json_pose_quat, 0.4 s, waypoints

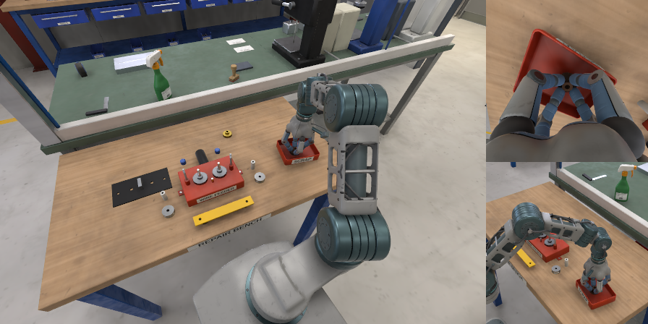R 454 -374 32, 0 0 -100, 50 87 0, 20, tips 0 -19 157, 19 0 158, 0 20 158, -19 0 158. Base. Camera 8 126 688, 56 -31 -76, -48 -88 0
{"arm": {"position": [0.454, -0.374, 0.032], "rotation": [0.002, -0.260, -0.966, 0.001], "gripper": 0.020, "thumb": [0.000, -0.019, 0.157], "index": [0.019, 0.000, 0.158], "middle": [0.000, 0.020, 0.158], "ring": [-0.019, 0.000, 0.158]}, "base": [0.000, 0.000, 0.000]}

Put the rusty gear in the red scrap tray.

{"arm": {"position": [0.454, -0.374, 0.033], "rotation": [0.003, -0.260, -0.966, 0.001], "gripper": 0.036, "thumb": [0.000, -0.028, 0.158], "index": [0.029, 0.000, 0.158], "middle": [0.000, 0.028, 0.158], "ring": [-0.029, 0.000, 0.158]}}
